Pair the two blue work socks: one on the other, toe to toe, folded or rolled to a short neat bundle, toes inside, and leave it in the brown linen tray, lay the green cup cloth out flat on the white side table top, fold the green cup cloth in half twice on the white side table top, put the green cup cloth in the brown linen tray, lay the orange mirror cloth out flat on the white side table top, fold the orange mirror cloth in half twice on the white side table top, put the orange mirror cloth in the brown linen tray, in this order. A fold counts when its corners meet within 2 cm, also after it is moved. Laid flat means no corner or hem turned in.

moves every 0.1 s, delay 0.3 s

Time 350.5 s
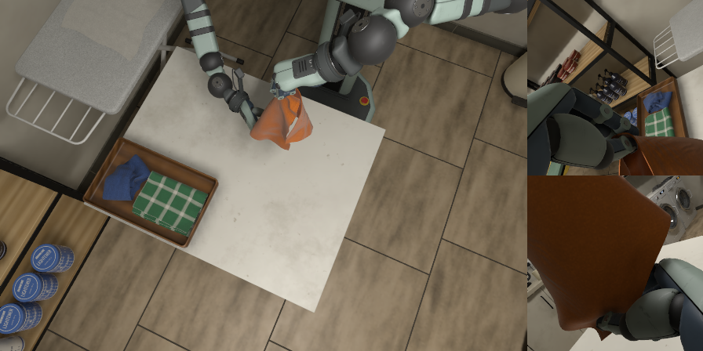C575 R512729350599508492492500400000t509535605i521539605m501542605r492536547e451692438 L510657334482598498598518510000t514466604i522460605m505460607r492464547e606625367

hold
hold
hold
hold
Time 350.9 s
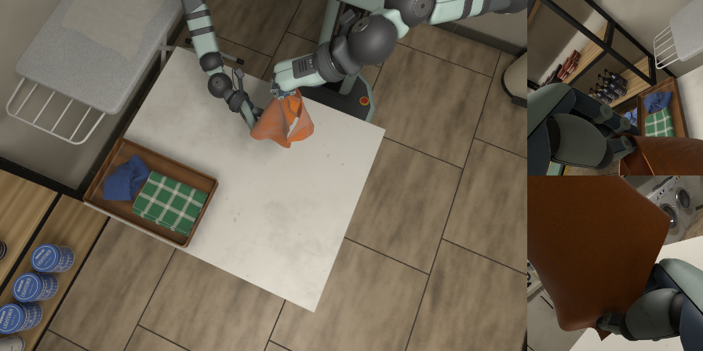C575 R512729350599508492492500400000t509535605i521539605m501542605r492536547e451692438 L510657334482598498598518510000t514466604i522460605m505460607r492464547e606625367

R496496501500500504500 L504502501
R491493502500501507500 L507505500500501502500
R488490502500501509500 L510507499
R488489502501500509500 L511508498499501503500
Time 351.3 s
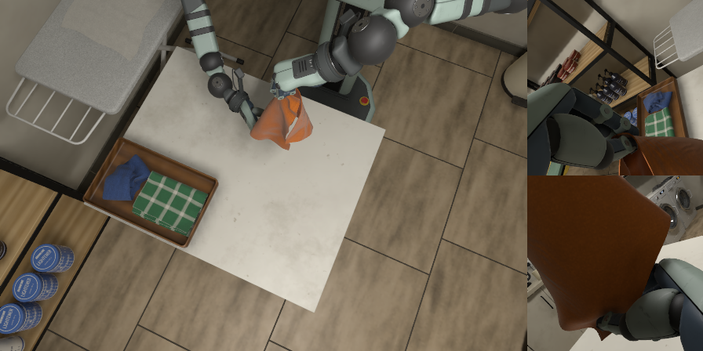C575 R512729350599509492492500400000t509535605i521539605m501542605r492536547e451691439 L511657334482598498598518510000t514466604i522460605m505460607r492464547e606625367

R487488501501500510500 L511509498499501503500
R487487502501501510500 L511511498500501503500
R484484502501501513500 L513513498500501504500
R480481502501501516500 L516516498500501505500
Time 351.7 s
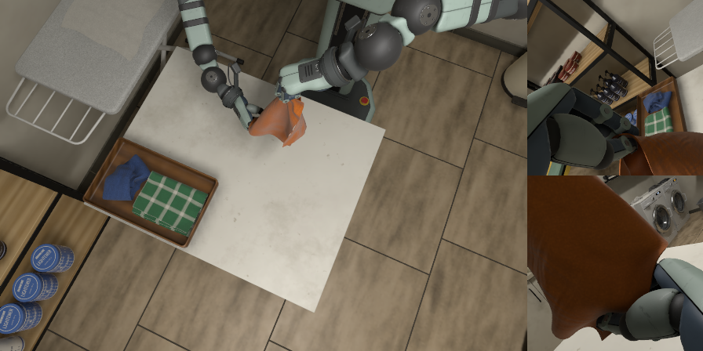C575 R506726351597521491491500400000t510535605i521539605m501542605r492536547e448683442 L514660334479598498597521508000t514466604i522460605m505460607r492464547e612628365

R478477501502502518500 L519519498500501506500
R478476501502502519500 L520521497500501506500
R479475500502502520500e500473509 L520523497499502506500
R480475499503502520500m503491495e502473506 L520523498499502506500
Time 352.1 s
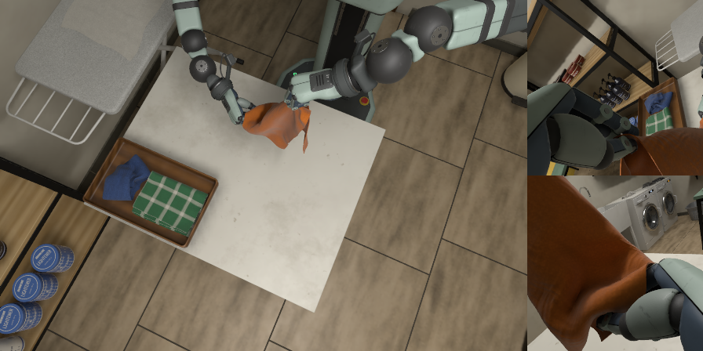C575 R498720351591540490489500401000t510535605i521539605m501541605r492536547e446672447 L519667332473596498596527507000t514466604i522460605m505460607r492464547e622633361

R482474499503502519500 L519524499500502507500e525526492
R484474498503502519500 L519524500500502507500e524527494
R485475498503502518500 L519525500500501506500
R487477498503502517500 L517523500500501506500
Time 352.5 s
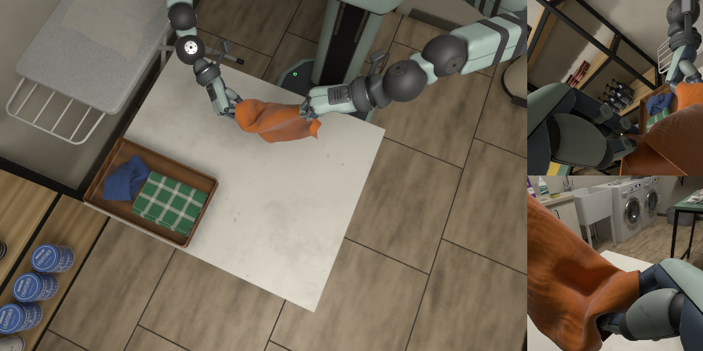C575 R488710351576564489486500401000t510535605i521539605m502541605r492536547e447660450 L526676331465594498593535504000t514466604i522460605m505460607r492464547e633642358

R490480499502502513500 L513518501500501505500
R492484499502502511500 L511515501500501504500
R493486499502502510500 L509514501500501503500
R494486499502502509500 L509514501500501503500
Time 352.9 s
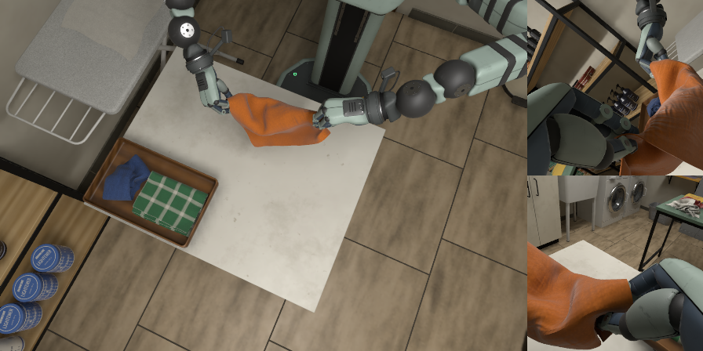C575 R481701350557581490482500402000t510535605i521539605m502541605r492536547e450649449 L533687330456590499590544503000t514466604i522460605m505460607r492464547e642651357

R495487499501501508500 L509512501500501503500
R496490499501501507500 L508509501500501503500
R498494500501501504500 L505505501
hold
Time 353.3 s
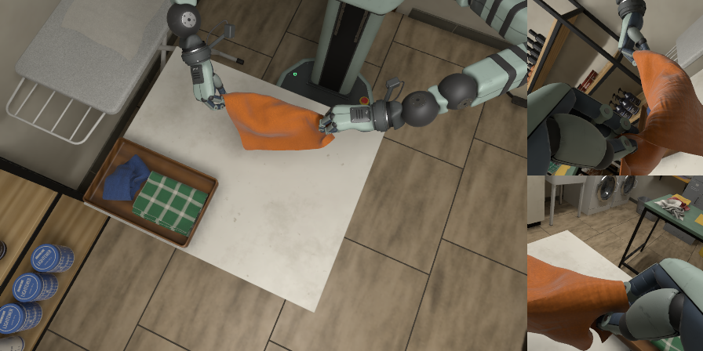C575 R478696349546588491480500402000t510535605i521539605m502541605r492536547e453643448 L537693331452588499588548501000t514466604i522460605m505460607r492464547e646656358

hold
hold
hold
L500499502
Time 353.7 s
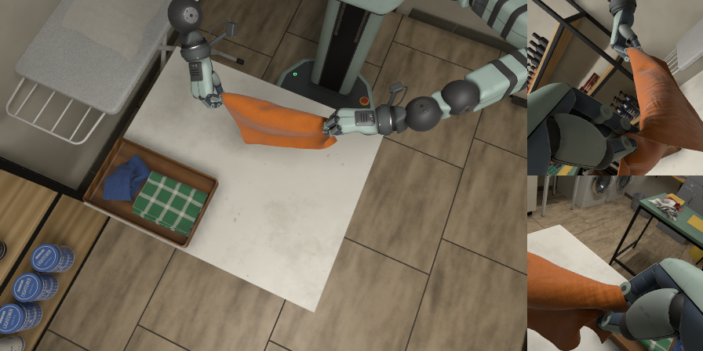C575 R477694349541591491479500402000t510535605i521539605m502541605r492536547e454641447 L538695330450587500587550501000t514466604i522460605m505460607r492464547e647657358

L499500502
hold
hold
R500499501
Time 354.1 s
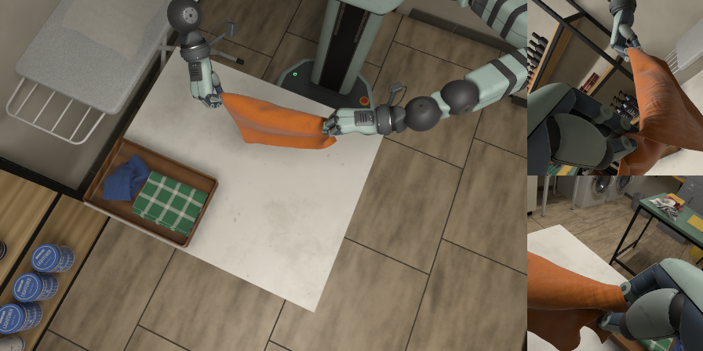C575 R477694349541591491479500402000t510535605i521539605m502541605r492536547e454641447 L538695331451587500587549501000t514466604i522460605m505460607r492464547e647657358

hold
hold
hold
hold
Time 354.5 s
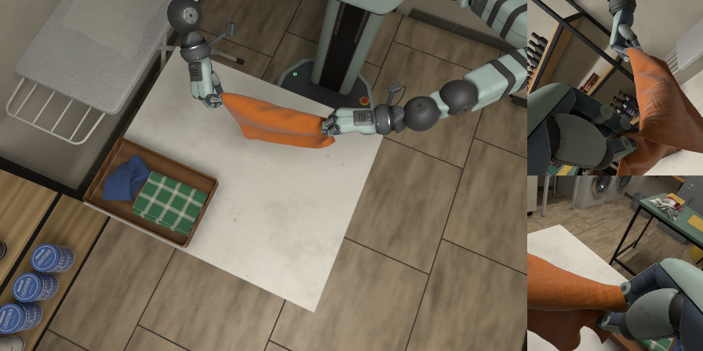C575 R477694349541591491479500402000t510535605i521539605m502541605r492536547e454641447 L538695331451587500587549501000t514466604i522460605m505460607r492464547e647657358

hold
hold
hold
R496503492498500501500 L496502492
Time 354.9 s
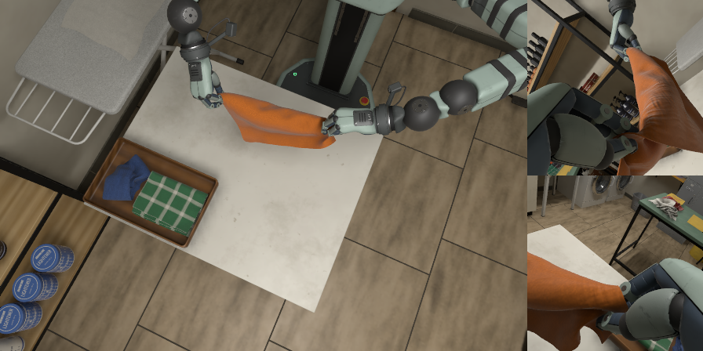C575 R477694349541591491479500402000t510535605i521539605m502541605r492536547e454641447 L538695331451587500587549501000t514466604i522460605m505460607r492464547e647657358

R491507483496500501500 L492506481500500501500
R486514476494500501500 L488513473
R486519475492500502500 L488519473500500501500
R491528486491500502500 L493527485500500502500
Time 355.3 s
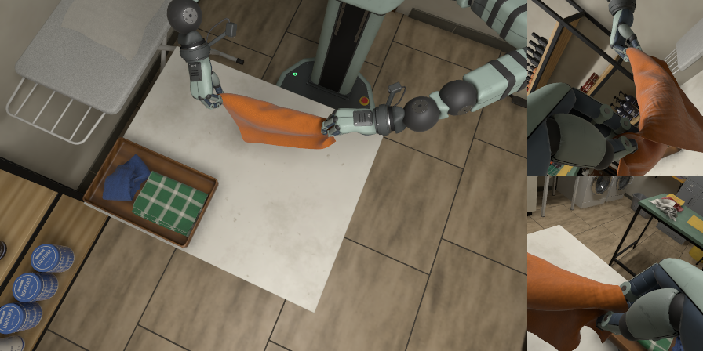C575 R476694346540591489479498402000t510535605i521539605m502541605r492536547e454642445 L537695328450587500587550501000t514466604i522460605m505460607r492464547e644657356

R498535501491500502500 L500535499
R504538514492500502500 L506538512499499502500e505523498
R507537520493501502500 L509537519499499503500e509524500
R509536524494501501500 L510536522500500503500e511523502
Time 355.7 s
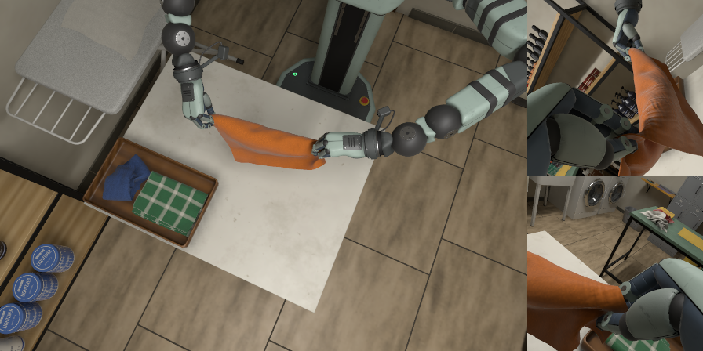C575 R471705338539590480479487403000t510535605i521539605m502541605r492536547e452650442 L533705319449586500586551501000t514466604i522460605m505460607r492464547e639663353

R510535526495500501500 L511535524
R510532528496500501500 L511533526500500502500
R510532530496500501500 L511532529
R511530531496500501500 L512531530500500501500
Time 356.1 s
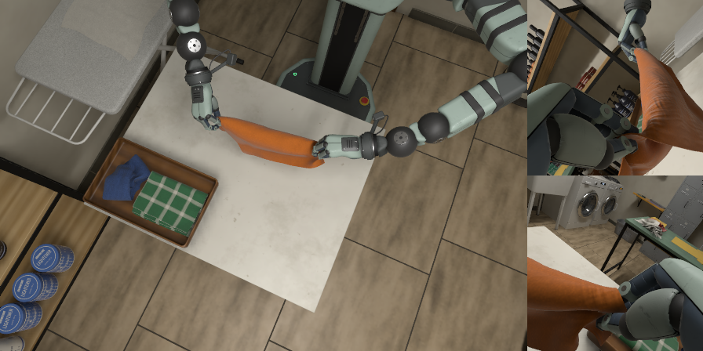C575 R473720346536589471479478405000t510535605i521539605m502541605r492536547e447659449 L536721327446584499584554501000t514466604i522460605m505460607r492464547e643672354

R512531531497500502500e495524517 L512530530500500501500
R511529530497500502500e496523517 L512529530500500502500
R511528530497500502500e497520516 L512528530
R511526531e498515514 L512526530500500502500
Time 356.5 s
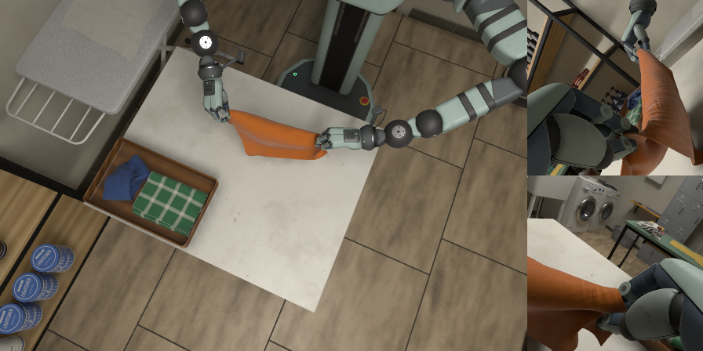C575 R477734357535587466479472406000t510535605i521539605m502541605r492536547e445667458 L540735338445583499583555501000t514466604i522460605m505460607r492464547e648678356

R512525531498500501500 L512525530
R511523531498500502500 L512523529500500502500
R511522530499500502500 L511522529
R511520529499501502500 L511520528500500502500
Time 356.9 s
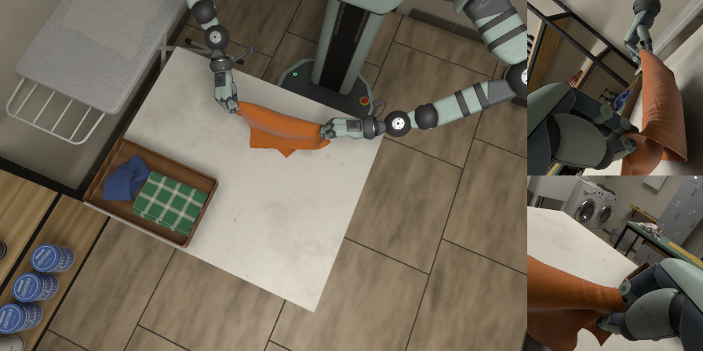C575 R482746370532587463480468407000t510535605i521539605m502541605r492536547e444675464 L545746351443582499582557501000t514466604i522460605m505460607r492464547e651685358

R510516525 L510517525
R509513522 L510513522
R508510520 L509509520
R508507518 L508507517
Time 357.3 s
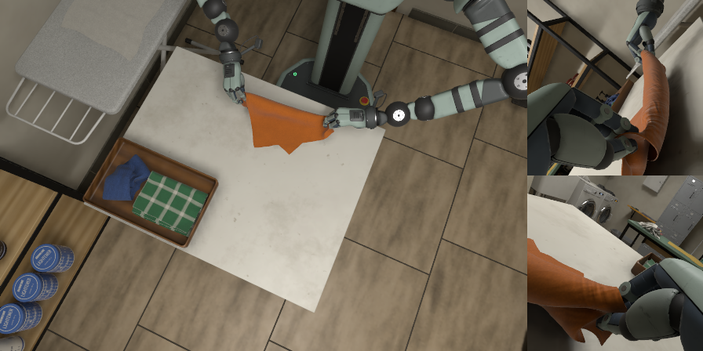C575 R486755382530587461480466408000t510535605i521539605m502541605r492536547e444680469 L550756362441581499581559501000t514467604i522460605m505460607r492464547e653691361

R507506515 L507506515e506507506
R504503510 L505504509
R502501504 L502501504
hold
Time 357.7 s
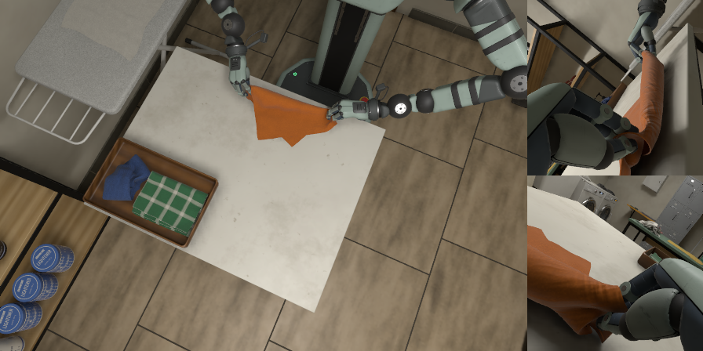C575 R489759389530587461480466408000t510535605i521539605m502541605r492536547e444683471 L553760370441581499581559501000t514467604i522460605m505460607r492464547e655694363

hold
hold
hold
L499499501t501482493i495507497m499509494r500500501
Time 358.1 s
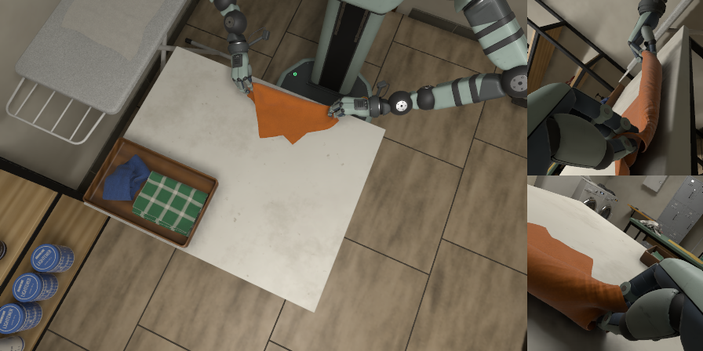C575 R490760391530587461480466408000t510535605i521539605m502541605r492536547e444683471 L554760371441581499581559501000t514467604i522460605m505460607r492464547e656694363

L498498501t500494497i498499499m500499497r500501504
L497497501t499507500i499489501m501485501r500501504
L498497500t499512500i499485500m501483500r500502506
L498497500t499514500i499484500m500486499r500501506
L498497501t500508501i499492500m500494499
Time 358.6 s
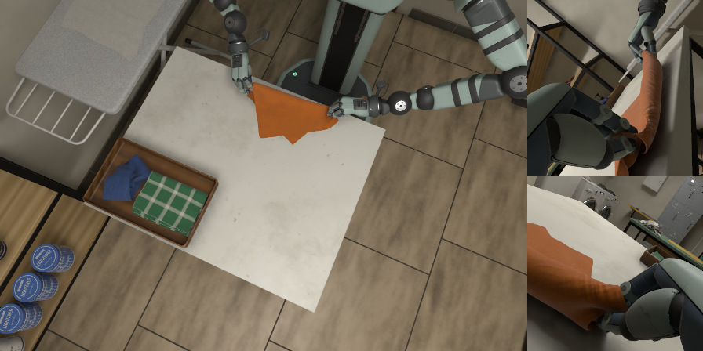C575 R490760391530587461480466408000t510535605i521539605m502541605r492536547e444683471 L553760371441581499581559501000t514466604i521457605m505458606r492465549e655694363

Lt500502500m500499499
L499499501i500501500
hold
hold
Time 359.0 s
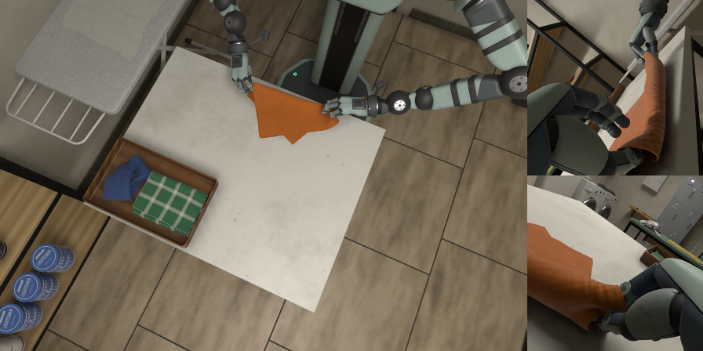C575 R490760391530587461480466408000t510535605i521539605m502541605r492536547e444683471 L552759371441581499581559501024t513479605i520442605m506443605r492466555e655694363

hold
L508498500t500504500i500496500m500496500
L515496500t500505500
L517493500
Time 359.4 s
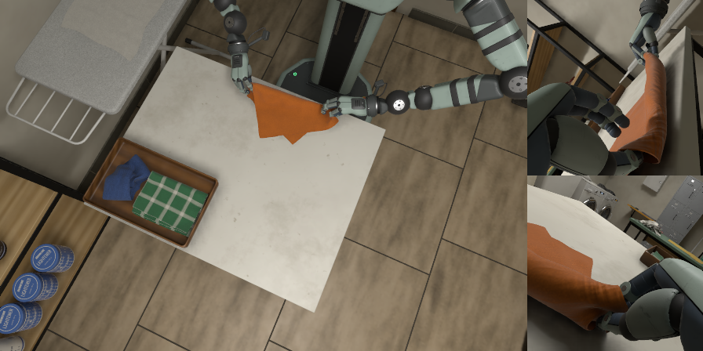C575 R490760391530587461480466408000t510535605i521539605m502541605r492536547e444683471 L551759371441581499581559501022t513478604i520443605m506443605r492466556e654694362

L515490499
L511479498
L504470496500499499500
L491469493500497495500
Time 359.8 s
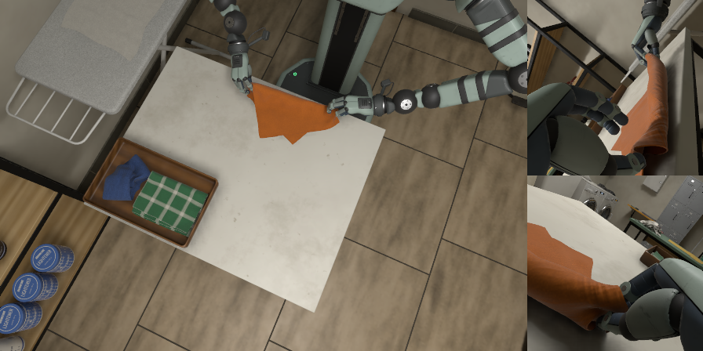C575 R490760391530587461480466408000t510535605i521539605m502541605r492536547e444683471 L557756371441581499581559501031t512482604i520439605m506439605r492466556e660691366

L477475491501494491500
L464484491501492487500
L458493491502490485500
L456497491502490485500e443486467
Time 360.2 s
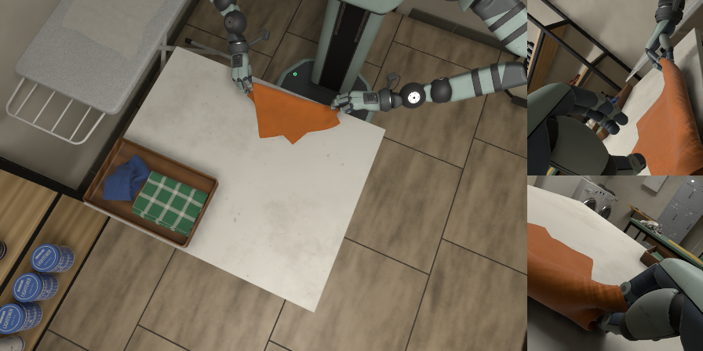C575 R490760391530587461480466408000t510535605i521539605m502541605r492536547e444683471 L554745368446584497584554505031t512483604i520439605m506439605r492466556e661684365

L456498491502490485500e436482471
L455500492503489485500
L454502492504489485500
L455505493504491486500
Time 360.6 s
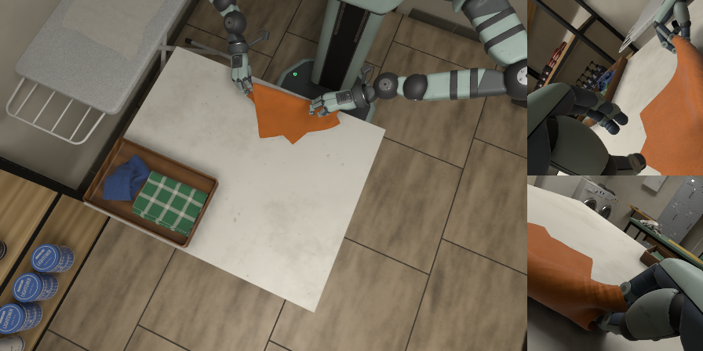C575 R490760391530587461480466408000t510535605i521539605m502541605r492536547e444683471 L537743364466594494592534519031t512483604i520439605m506439605r492466556e639678352

L456510494504492487500
L458514495504493489500e436501507
L461514496504494490500
L469512498503495492500
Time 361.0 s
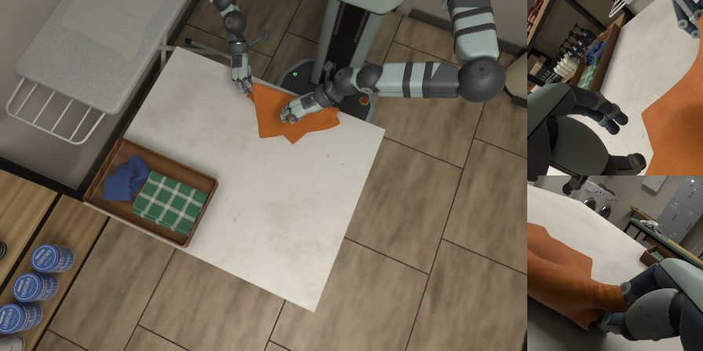C575 R489760391530587461480466408000t510535605i521539605m502541605r492536547e444683471 L518746360487599495593514533031t512483604i520439605m506439605r492466556e607669349

L478508499502497494500
L489504500
hold
hold
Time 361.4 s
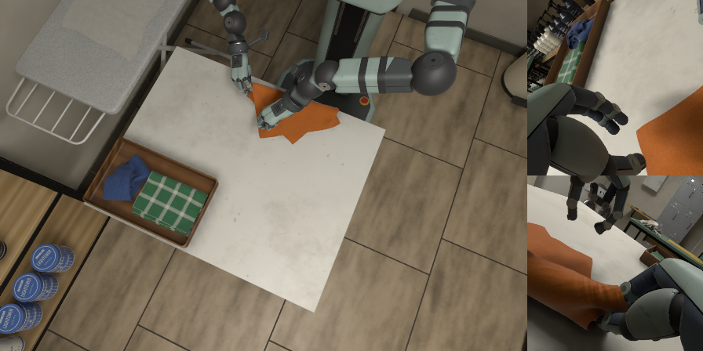C575 R489760391530587461480466408000t510535605i521539605m502541605r492536547e444683471 L504751359499600500592501540031t512483604i520439605m506439605r492466556e588671353

hold
hold
hold
L501499500
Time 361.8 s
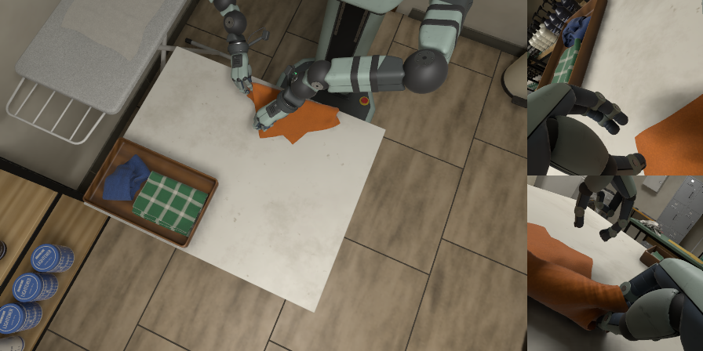C575 R490760391530587461480466408000t510535605i521539605m502541605r492536547e444683471 L503752359500600500592500540031t512483604i520439605m506439605r492466556e586671354

hold
L502500499
hold
hold
L501499501
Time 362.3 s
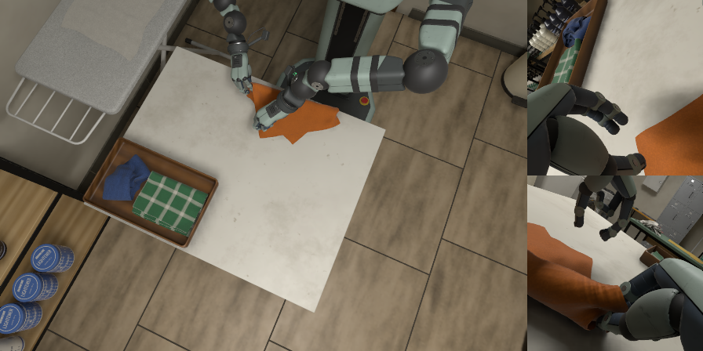C575 R490760391530587461480466408000t510535605i521539605m502541605r492536547e444683471 L503752359500600500592500540031t512483604i520439605m506439605r492466556e587671354

L501504501500499499500
L502513501
L502519501501500499500
L502519502501500499500
L502516501
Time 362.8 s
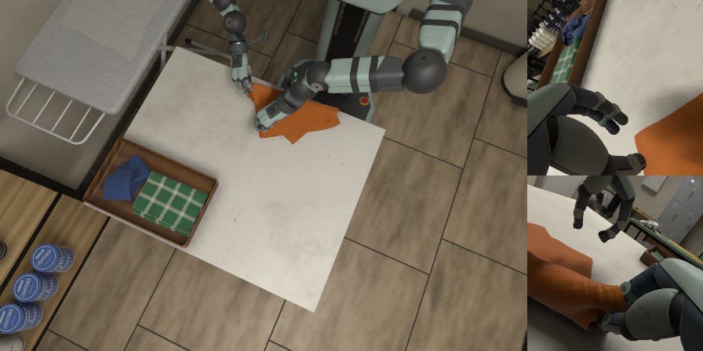C575 R490760391530587461480466408000t510535605i521539605m502541605r492536547e444683471 L503754358501600500591500541031t512483604i520439605m506439605r492466556e586672354

L502513501
R501499501 L501510501
L501509501500500500500e499510501
L501506500
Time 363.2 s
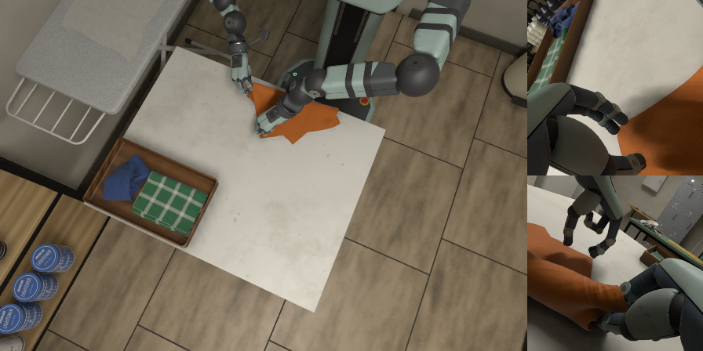C575 R490760391530587461480466408000t510535605i521539605m502541605r492536547e444683471 L504761359502600501591498541031t512483604i520439605m506439605r492466556e584677355

L502503500
Li500499500
Lm499499501
hold
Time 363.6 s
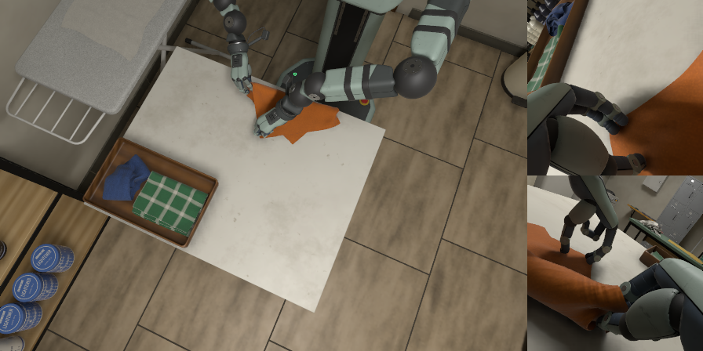C575 R490760391530587461480466408000t510535605i521539605m502541605r492536547e444683471 L503764359501600501591499540031t512483604i520440605m506440605r492466556e584679355

Lt500497500i500502500m500502500
L504503501t500495500i500504500m500504500
L505503502
L506503502t500496500i500504500m500504500
L506503502t500496500i500504500m500504500
Lt500496500i500504500
L505503502i500504500m500504500
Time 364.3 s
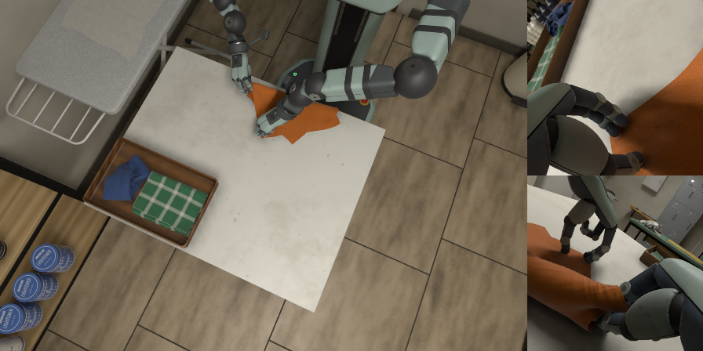C575 R490760391530587461480466408000t510535605i521539605m502541605r492536547e444683471 L504764359501600501591499540024t512480604i520443605m505443605r492466556e585679355

L506503502t500496500i500504500m500504500
L506504502i500505500m500504500
L506503502t500497500i500505500m500504500
L506503502t500497500i500505500m500504500
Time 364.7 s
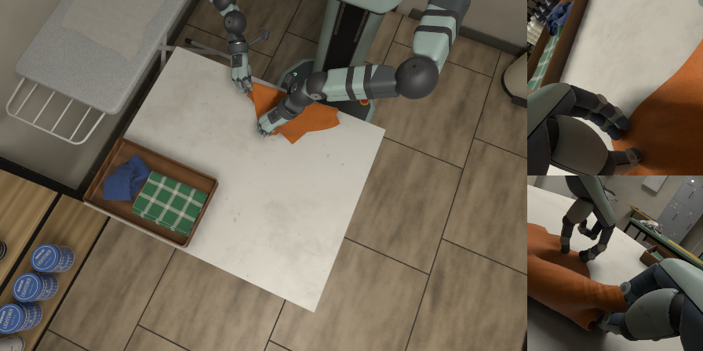C575 R490760391530587461480466408000t510535605i521539605m502541605r492536547e444683471 L505764360501600501591499541016t512476604i520446605m505448605r492466556e586679354

L506504502t500497500i500505500m500504500
L506503502t500497500i500505500m500504500
Lt500497501i500506500m500504501
Lt500497500i500506499m500504500
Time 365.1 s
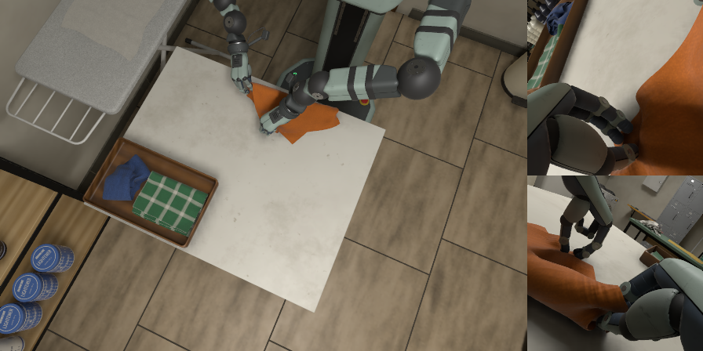C575 R490760391530587461480466408000t510535605i521539605m502541605r492536547e444683471 L506764360501600501591499541007t512471604i520452605m505453605r492466556e586679354

Lt500496500i500507498m500505500
L503504501t500495500m500506500
Lt500495500
Lt500494500m500500499
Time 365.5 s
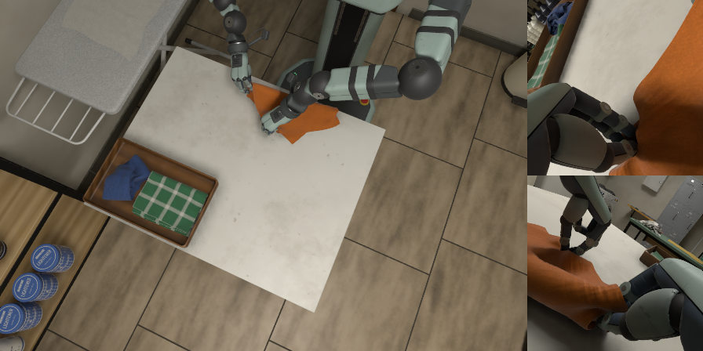C575 R490760391530587461480466408000t510535605i521539605m502541605r492536547e444683471 L507763360501600501591499541000t513469605i520458605m505457605r492466556e587678354

Lt499492499m500499500
Lt500492498i498500500m500503499
Lt501486494i497504499m499508497r500500498
Lt502477490i496509496m498511494
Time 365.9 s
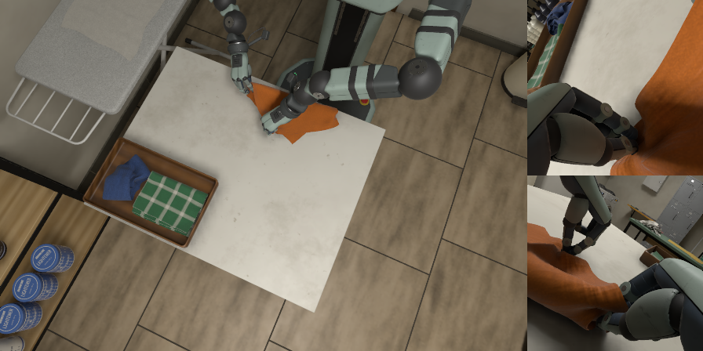C575 R490760391530587461480466408000t510535605i521539605m502541605r492536547e444683471 L507763360501600501591498541000t513466606i521460605m505460605r492466556e587678354

Lt502476489i496511495m498511493r500500497
Lm498509494
Lr500500498
Lr500500498
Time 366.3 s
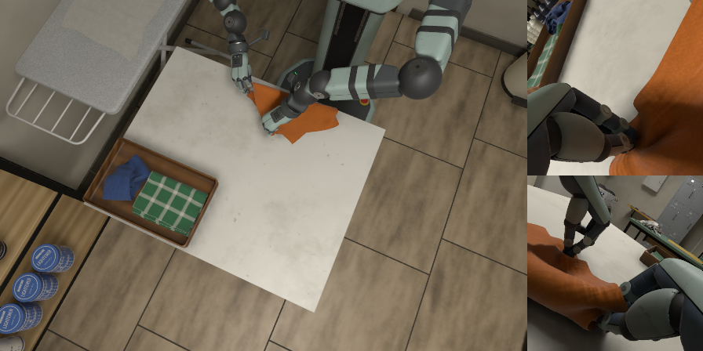C575 R490760391530587461480466408000t510535605i521539605m502541605r492536547e445683471 L507764360502600501591498541000t513463605i520459605m505463605r492466554e587678354

Li496509496r500500498
Lr500500498
R501498500 L503501500r500500498
R500495499500500498500 L504496500500499501500r500500498
R500491499500500497500 L505490501500498501500r500499498
R500489499501500497500 L505484501500498502500
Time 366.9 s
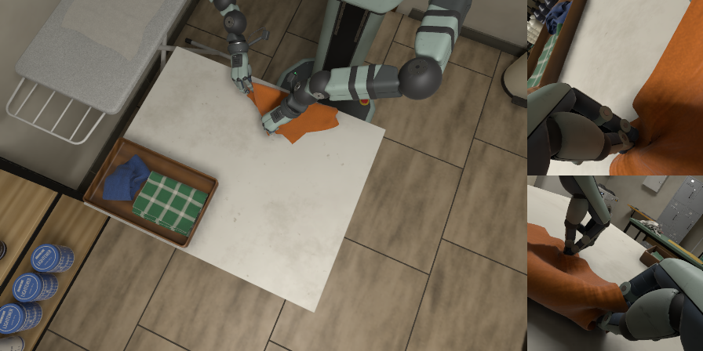C575 R490759391530587461480466408000t510535605i521539605m502541605r492536547e444683471 L507764360502600501591498541000t513462605i522461604m505462605r492466550e587678354

R500488500501500497500 L505482501501498502500r500499499
R500487499502500498500 L506483501501497502500r500499499
R500483498503500499500 L506480500501496502500
R499477496505500499500 L507473501502495502500t499501500i499497501m500496501r500500501e509487497
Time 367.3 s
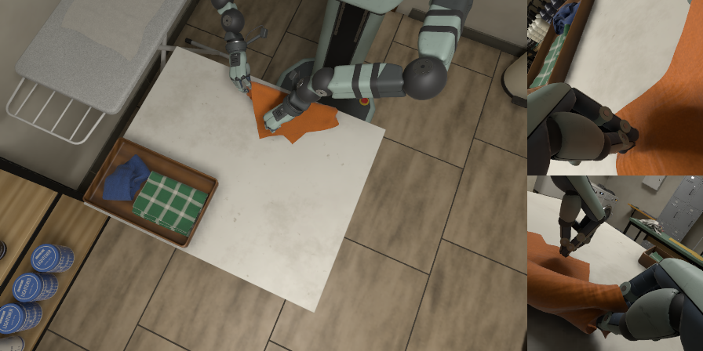C575 R489755390534586462478468408000t510535605i521539605m502541605r492536547e445680475 L508759361499600502590500543000t513462605i521462604m506462605r492465548e589675353

R499472496506500499500 L509466501502494502500r500501504e512485497
R500470497508500500500 L511465501502493502500r500502506e512482498
R500468497509501502500 L511464501502493502500m500498500r500501505
R499468497510501503500 L510465501502493502500t500500499r500501504
